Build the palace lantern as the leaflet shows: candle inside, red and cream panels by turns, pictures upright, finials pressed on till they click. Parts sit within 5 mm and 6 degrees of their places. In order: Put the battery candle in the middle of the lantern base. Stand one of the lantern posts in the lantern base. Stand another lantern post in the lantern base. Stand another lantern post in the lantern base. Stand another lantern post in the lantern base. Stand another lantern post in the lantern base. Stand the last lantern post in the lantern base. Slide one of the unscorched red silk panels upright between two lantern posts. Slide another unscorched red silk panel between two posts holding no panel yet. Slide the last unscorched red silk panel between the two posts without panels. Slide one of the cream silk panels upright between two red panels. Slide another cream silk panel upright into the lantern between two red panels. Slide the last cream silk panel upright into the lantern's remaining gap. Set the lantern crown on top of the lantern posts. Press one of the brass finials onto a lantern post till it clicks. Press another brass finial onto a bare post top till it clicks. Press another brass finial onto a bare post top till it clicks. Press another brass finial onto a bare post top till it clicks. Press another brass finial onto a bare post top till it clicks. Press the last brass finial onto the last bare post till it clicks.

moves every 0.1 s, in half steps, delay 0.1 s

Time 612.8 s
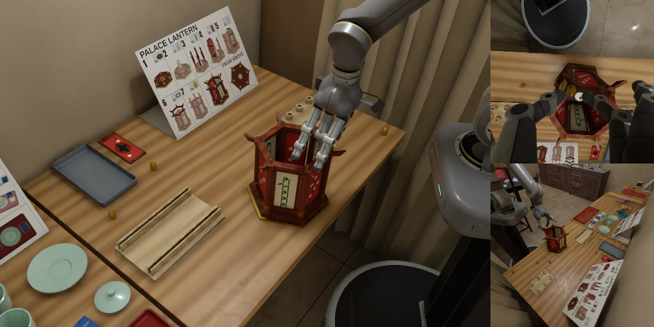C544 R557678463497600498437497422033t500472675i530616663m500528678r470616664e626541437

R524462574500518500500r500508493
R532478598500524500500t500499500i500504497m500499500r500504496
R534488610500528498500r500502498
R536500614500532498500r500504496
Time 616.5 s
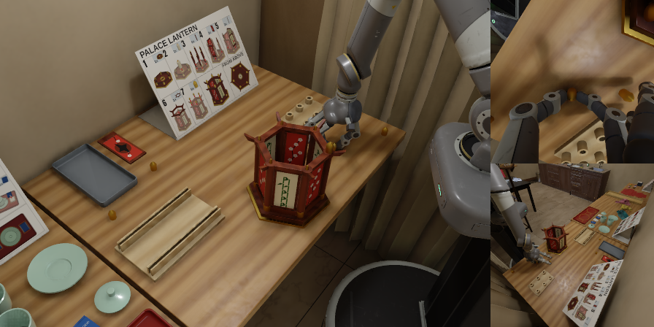C544 R575731517496600500400496497014t500479675i530615665m500517677r470613667e595570486

R500428496i500492505r500492505
R498406494500504500500i500492505
R494390488500504500500i500492505r500493504
R490382482498504500500t500524489i500492505r500494503
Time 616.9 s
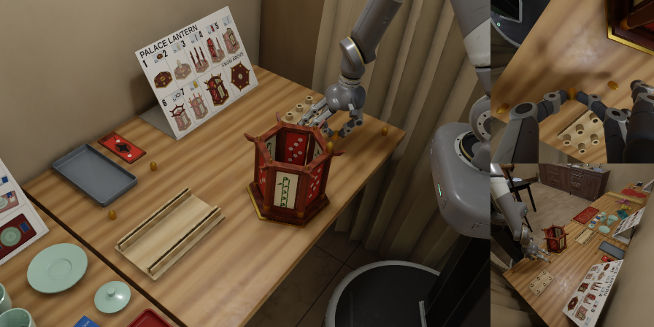C544 R574711516495600501400495499014t500479675i530605671m500517677r470605672e602557472

R488384474498506498500
R484388462498506498500r500496502
R476394448498506498500r500496502
R468406432500506498500
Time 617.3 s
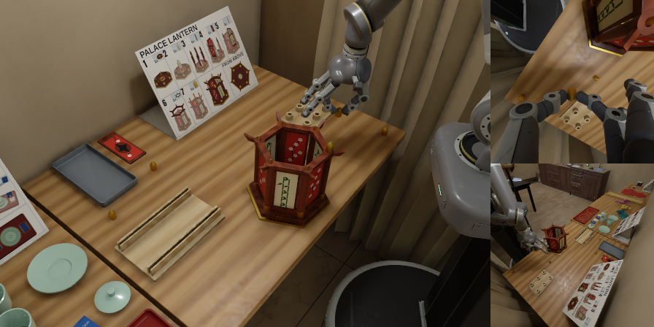C544 R571689509495600500400495503014t500479675i530600675m500517677r470599674e614545452

R462422420500506498500
R456442406498506498500m500466483r500497501
R452462398498506500500
R448480392498506500500
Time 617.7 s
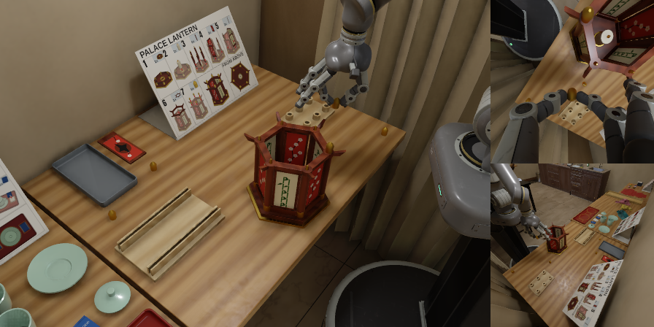C544 R563673490495600501400495507014t500479675i530600675m500517677r470596676e625541440

R448494388498506500500
R450502388498504500500
R450506390498504500500
R450514394498504500500
